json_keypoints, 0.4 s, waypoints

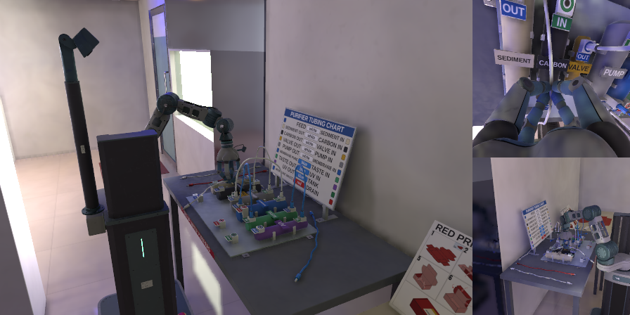R -65 -457 103, -18 0 -98, -81 56 15, 4, tips 0 -12 157, 14 0 157, 0 11 156, -15 0 157. Base. Camera -1490 122 728, 87 -37 -32, -40 -92 -2
{"arm": {"points": [-43.2, -456.9, 220.7, -55.3, -463.8, 100.9, -74.5, -450.5, 104.4], "thumb": [0.0, -11.8, 156.8], "index": [13.5, 0.0, 157.1], "middle": [0.0, 10.7, 156.2], "ring": [-14.6, 0.0, 156.8]}, "base": [0.0, 0.0, 0.000]}

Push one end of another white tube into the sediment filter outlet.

{"arm": {"points": [-52.4, -450.1, 297.9, -53.5, -463.8, 178.2, -69.9, -452.3, 178.7], "thumb": [0.0, 6.6, 145.9], "index": [-16.2, 0.0, 138.1], "middle": [0.0, -16.1, 138.2], "ring": [13.3, 0.0, 139.4]}}
